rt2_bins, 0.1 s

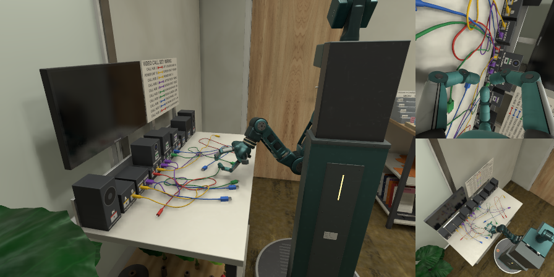R -55 469 81, -21 88 -42, 28 46 84, 21, tips 0 -19 136, 16 9 137, -16 9 136. Base. Camera -964 286 535, 91 22 -35, 23 -97 -1

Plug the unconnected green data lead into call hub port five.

0 131 128 129 135 111 137 219 128 128 128 128 128 128 128 128 128 128 128 128
